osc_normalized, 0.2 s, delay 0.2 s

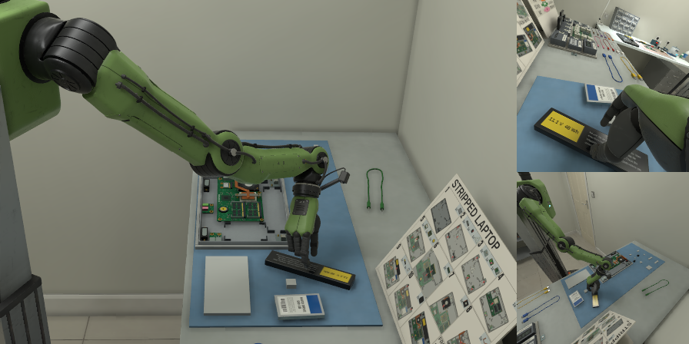R 383 -515 52, -2 -21 -98, -100 -2 3, 20, tips 15 22 125, 15 71 125, 6 43 74, -10 40 66. Base. Camera -803 -905 978, 79 35 -49, 43 -90 4

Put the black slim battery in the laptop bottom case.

[0.000, 0.000, 0.000, 0.000, 0.000, 0.000, 0.59, 0.000, 0.000, 0.000, 0.000, 0.000, 0.000, 0.000, 0.000, 0.000, 0.000, 0.000, 0.000, 0.000, 0.000, 0.000]
